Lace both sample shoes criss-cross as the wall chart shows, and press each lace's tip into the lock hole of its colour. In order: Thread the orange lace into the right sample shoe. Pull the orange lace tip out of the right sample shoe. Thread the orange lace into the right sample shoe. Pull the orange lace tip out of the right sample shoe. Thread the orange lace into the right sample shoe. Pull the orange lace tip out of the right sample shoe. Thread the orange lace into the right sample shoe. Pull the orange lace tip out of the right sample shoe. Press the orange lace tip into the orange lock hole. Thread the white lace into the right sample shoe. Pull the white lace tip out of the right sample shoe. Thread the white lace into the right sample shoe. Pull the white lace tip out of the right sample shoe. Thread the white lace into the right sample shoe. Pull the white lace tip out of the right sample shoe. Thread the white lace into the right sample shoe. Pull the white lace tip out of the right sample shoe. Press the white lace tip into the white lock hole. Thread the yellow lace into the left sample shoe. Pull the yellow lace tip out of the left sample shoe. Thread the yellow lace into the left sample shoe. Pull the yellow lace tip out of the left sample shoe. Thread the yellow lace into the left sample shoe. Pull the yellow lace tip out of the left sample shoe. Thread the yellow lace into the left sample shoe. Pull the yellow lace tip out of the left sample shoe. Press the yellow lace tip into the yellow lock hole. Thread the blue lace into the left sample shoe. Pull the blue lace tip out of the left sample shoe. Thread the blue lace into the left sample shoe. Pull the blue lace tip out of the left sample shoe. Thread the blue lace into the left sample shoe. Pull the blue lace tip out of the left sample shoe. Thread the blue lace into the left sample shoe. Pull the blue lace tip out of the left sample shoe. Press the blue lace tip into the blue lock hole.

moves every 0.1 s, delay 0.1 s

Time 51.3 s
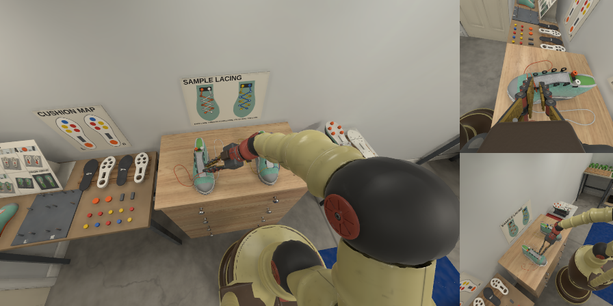C554 R473660350429570508485474595012e541545267

hold
R502502501495502504500
R504505502491504507500
R505508504488505508500
R504507504488505508500
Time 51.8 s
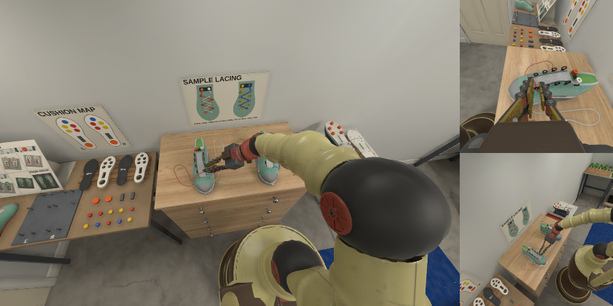C554 R474662350425566505489481598012e541547273

R504507503488505508500
R504506502489504508500
R502506502492503506500
R499505501495502503500
R496504499
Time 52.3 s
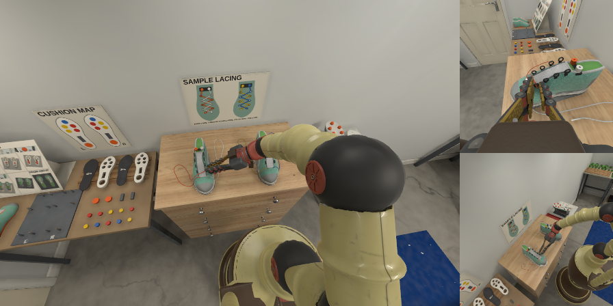C554 R475666352418557498497499600012e541550283

R496503499
R498502499
hold
hold
hold
R501499500
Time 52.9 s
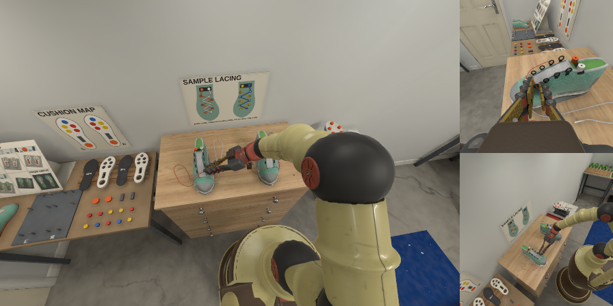C554 R473667352418557498498500600012e540551284

R502498500500500501488
hold
hold
R502498499
hold
hold
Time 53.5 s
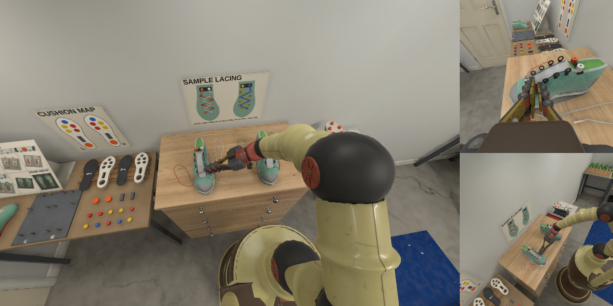C554 R473666352417556498498500600003e540551284

hold
hold
hold
R503497500
R505496500
R509495501
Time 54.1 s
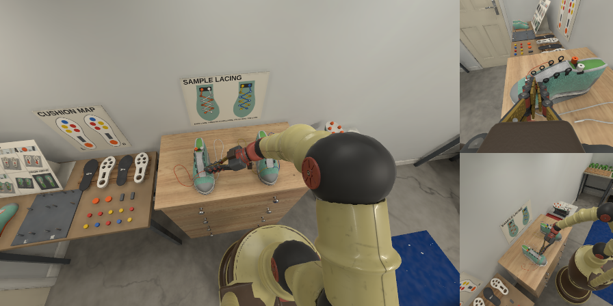C554 R474666352417556498498500600003e541550283

R512496502
R516495503500500500500
R517495504
R512496503
hold
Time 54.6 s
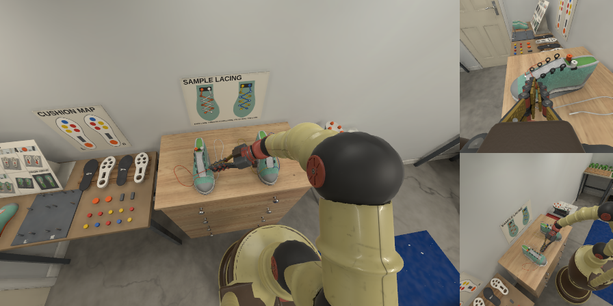C554 R480664354417556498498500600003e542550284

hold
hold
hold
hold
R511489502507496497500
R522479506513493494500
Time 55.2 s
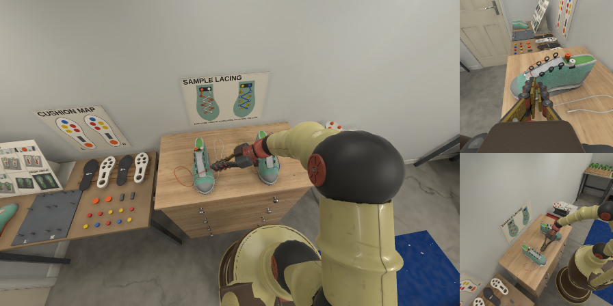C554 R481664354417556498497499600003e543549282

R528466507512494492500
R528459506505500491500
R526448505496509491500
R525441503487517491500
R524436502483522492500
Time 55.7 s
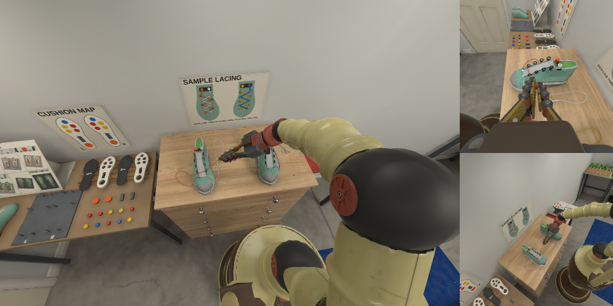C554 R494644357427568505499492600003e543540264

R524435502483524492500
R524435502484525493500
R524436502484526494500
R524435503485527495500
R524435503486528495500
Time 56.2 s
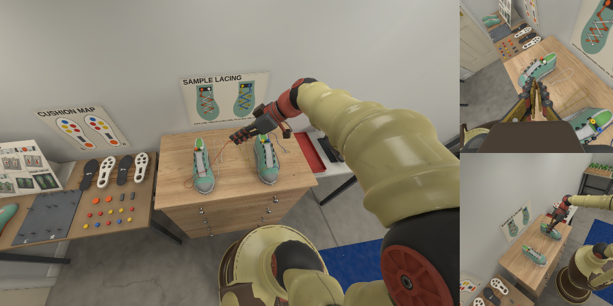C554 R505612358440579513542517589003e542532247

R525435503488528495500
R525436503488528496500
R525435503489529497500
R524436503490530497500
R522439503492528497500
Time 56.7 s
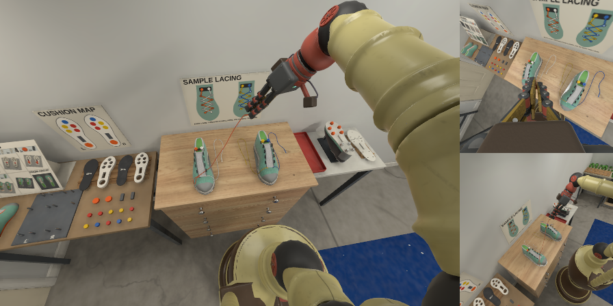C554 R517579359455587522580528553003e542528240

R520446504494525498500
R514461513496519499500
R506478522498512500500
R500492529499506500500
R496501531
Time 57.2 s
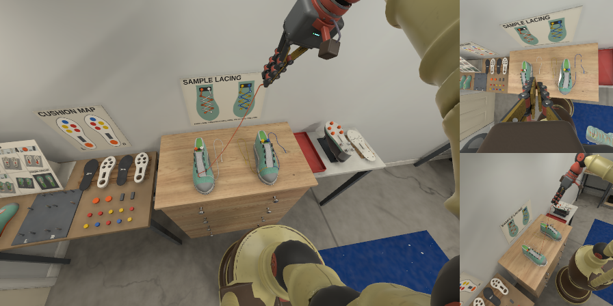C554 R523559365466590529594528521003e542526247

R493512527500501499500
R490523521501500498500
R484537512501500497500
R481549506502501495500
R478557503502501494500
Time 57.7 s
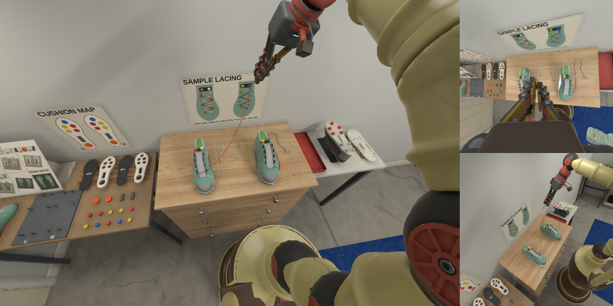C554 R517571375470591529595525520003e543526253

R477560503502501494500
R477561504501501494500
R476562504501501494500
R476562504501501494500
R476562504501501494500
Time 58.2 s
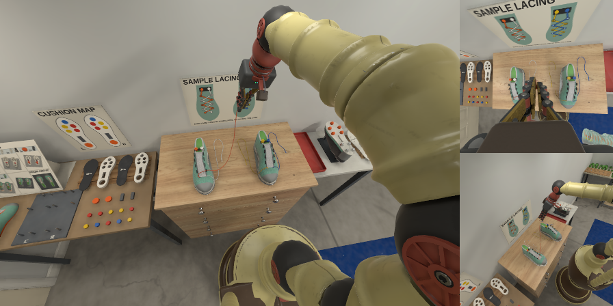C554 R504602378482593531597513518003e543529257

R477561502502501495500
R478562500502501495500
R482562493501501496500
R486561487501500496500
R492556479501500497500
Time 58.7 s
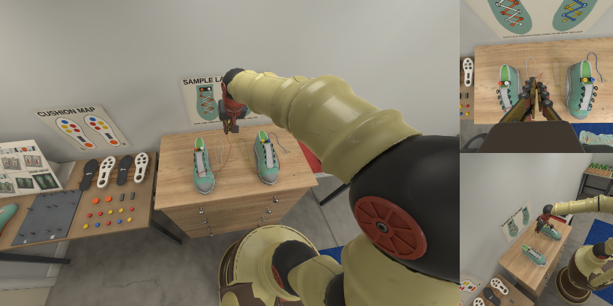C554 R493634378492594533599503516003e539532267

R497552473501500498500
R501547467
R504545464
R505542462
R506542462
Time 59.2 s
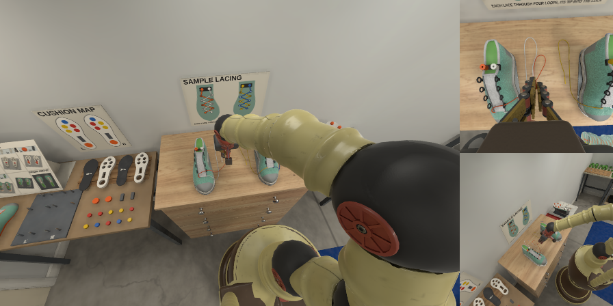C554 R492660364495594534599499516003e538536266

R506542462
R507540463
R506532466
R506523470
R506514473
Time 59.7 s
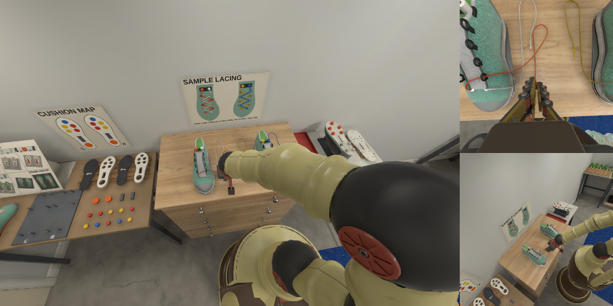C554 R494680346495594535599499516003e540540262

R505507476499500500514
R504502485499500500512
R502501494
hold
hold
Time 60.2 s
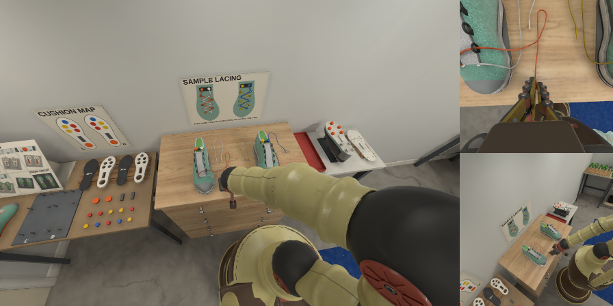C554 R495683338495594535599500516005e542541259

hold
hold
hold
R502499502498500500500
R501498509491500498500
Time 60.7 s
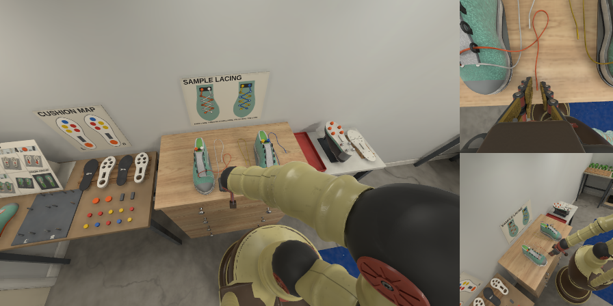C554 R495683338495594534599499516018e541541260

R499497517483500497500
R497497522478500497500
R496498521478500497500
R498498513485500498500
R501500506493500499500
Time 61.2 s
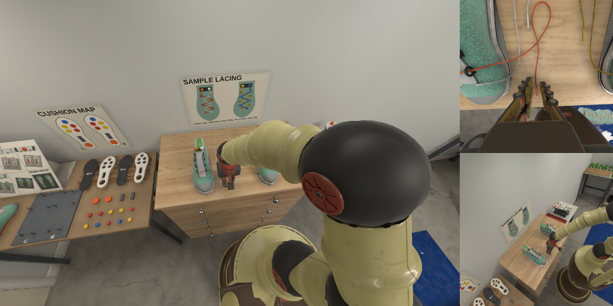C554 R494682345500600503599500516018e531538281

hold
R502499499
hold
hold
Re502513493
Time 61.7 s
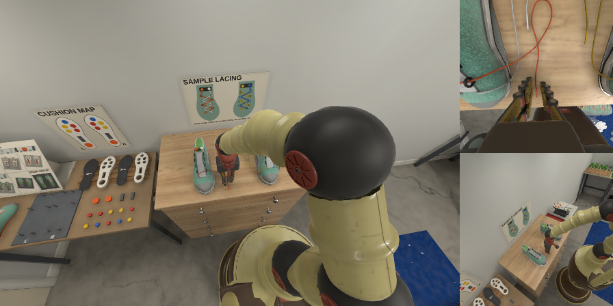C554 R494683346500600500599500516018e530538283

hold
hold
hold
hold
hold
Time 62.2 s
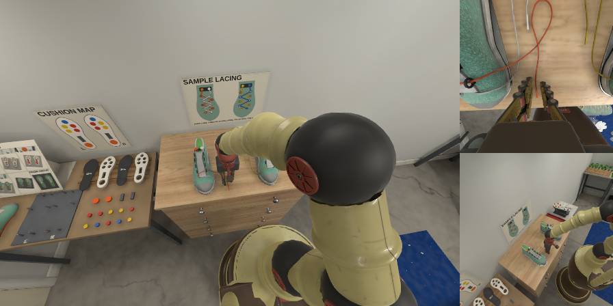C554 R494683346500600500599500516018e530540282

hold
hold
hold
hold
hold
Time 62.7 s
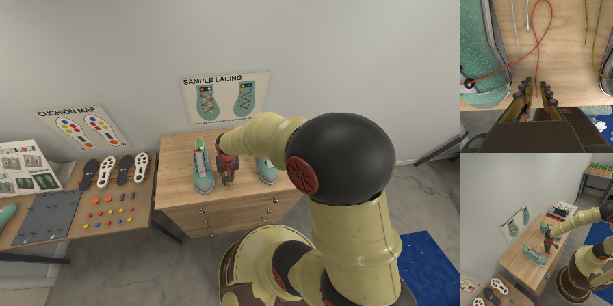C554 R494683346500600500599500516018e530540282

R502504496500499500500
R503509494500497500500
R503511494
R502508497
R501504499
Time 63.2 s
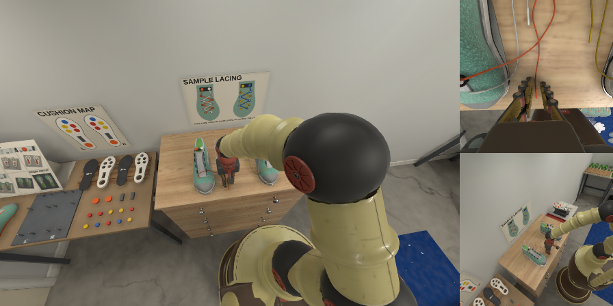C554 R495686345500600500598500519018e530541283

hold
hold
R501501499500500500482
hold
hold
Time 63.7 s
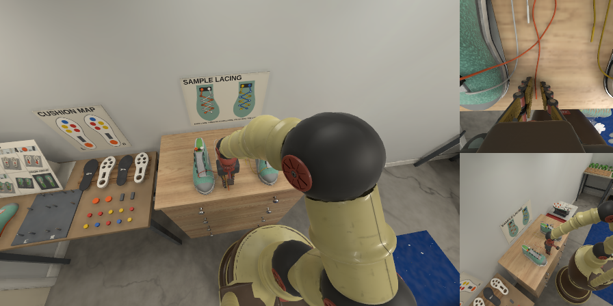C554 R495687345500600500598500519018e529541283

hold
hold
R502501500
hold
hold
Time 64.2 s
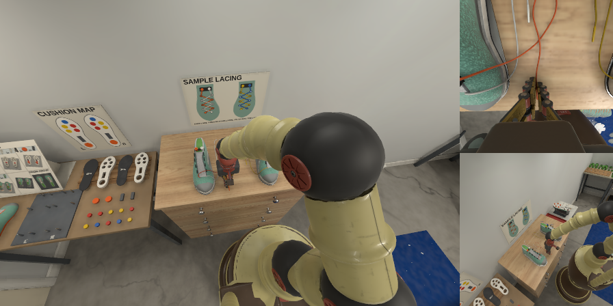C554 R495687345500600500598500519002e529541283

hold
hold
hold
hold
R501489500500502500500
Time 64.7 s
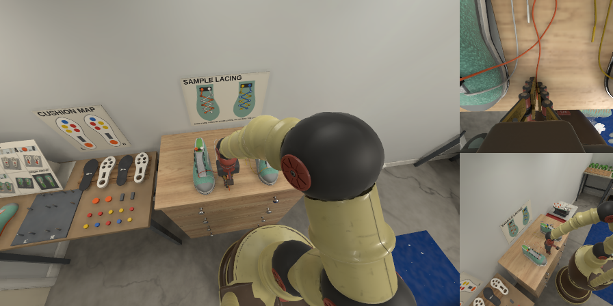C554 R495687345500600500598500519002e529541283

R500479500501505500500
R496474502503515499500
R493476502505525497500
R489478504506531497500
R489479505507533498500
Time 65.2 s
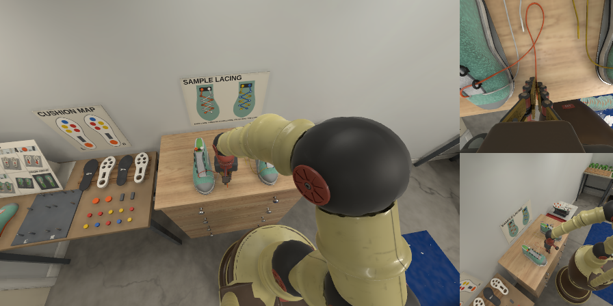C554 R492677346504600505600497493002e531538277

R490479505508534499500
R490480504508534500500
R490481503508533501500
R490482503509533501500
R490483504510533502500
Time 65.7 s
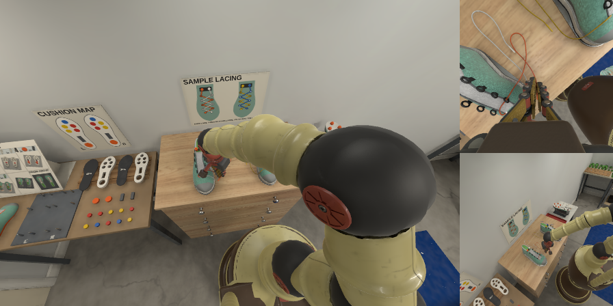C554 R486667348510598515579501438002e532536272

R490484504510533502500
R490484504510533503500
R490484504511533504500
R489485504512532504500
R488486504512530505500
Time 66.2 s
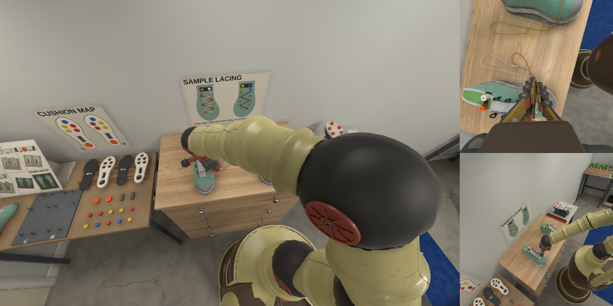C554 R481660350518595525531519407002e530537270

R484492505509523504500
R480500506506515503500
R479506506
R481507506501502501500
R489504503
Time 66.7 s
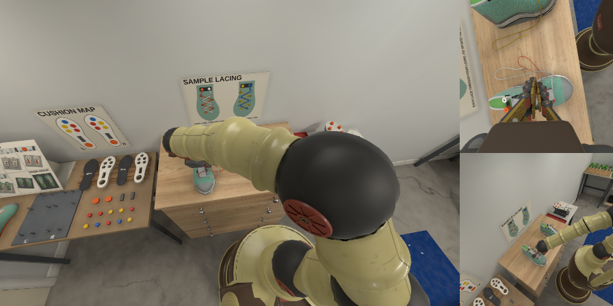C554 R471659353522593530502530405002e523539275

R496501500
Re498510500
R500498499
hold
hold
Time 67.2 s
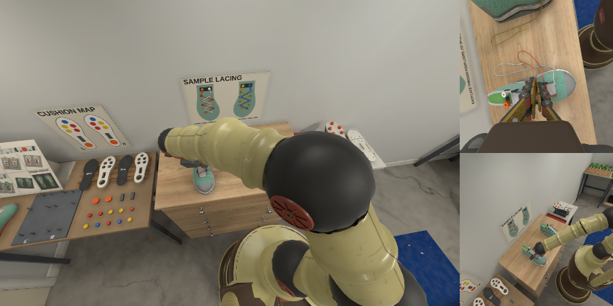C554 R468659354521593530502531405002e522541275

hold
hold
hold
hold
R502499498
R502498498
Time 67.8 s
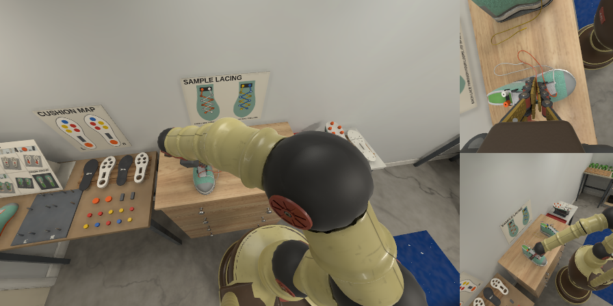C554 R468660354521593530502531405002e523541275

hold
hold
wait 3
R501499499
R501501500
R500503501
